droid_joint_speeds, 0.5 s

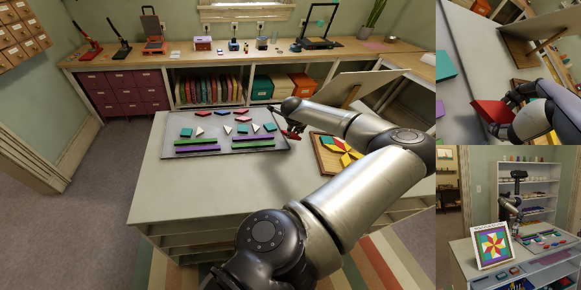R joints 55 121 102 95 67 70 -85, 193 -663 64, 0 0 -100, -32 -95 0, 30, tips 13 18 104, 20 61 105, 5 60 105, -8 35 48. Torso joints 782. Base. Head -50 47. Camera 100 -64 554, 44 -52 -73, -77 -64 0

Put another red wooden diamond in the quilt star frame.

[0.10, 0.27, -0.36, -0.27, 0.18, 0.01, 0.13, 0.82, 0.000, 0.000, 0.000, 0.000, 0.000, 0.000, 0.000, 0.000, 0.000, 0.000, 0.000, 0.000, 0.000, 0.000, 0.000, 0.000, 0.00, 0.00]
